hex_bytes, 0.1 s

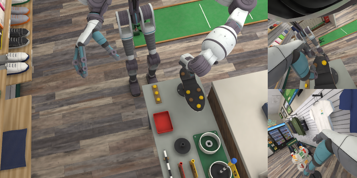R -190 765 529, 41 56 -72, -80 -17 -58, 119, tips 21 -14 152, 30 130 154, 6 130 155. L 205 1263 805, -2 100 3, 41 4 -91, 20, tips 24 -30 134, 25 -87 135, 8 -55 93. Base. Camera 2255, -7 88 48, 100 8 0

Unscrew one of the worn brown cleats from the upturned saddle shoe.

8008008008008008000008008008008008008008008008007F47EE858800800800D55800800800800800800800800800800800800
